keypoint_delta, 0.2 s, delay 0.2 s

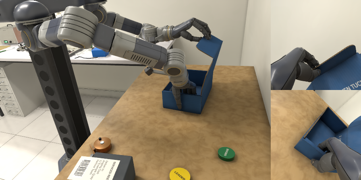R 126 460 707, -1 100 -10, 42 9 90, 4, tips 16 40 123, 22 59 125, 4 59 125, -12 58 121, -27 57 109. L 248 230 807, 77 50 -41, -44 87 23, 0, tips 15 -39 124, 21 -52 125, 4 -52 126, -13 -52 121, -28 -54 108. Base. Camera 1246, -6 46 88, 99 12 0

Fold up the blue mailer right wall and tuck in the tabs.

R500500500502501504498500496t505526487i498483493m500494498r501499500l500500500 L500500500498506501503495499t500505500i500496500m500496500r500496500l500495500 B500500500
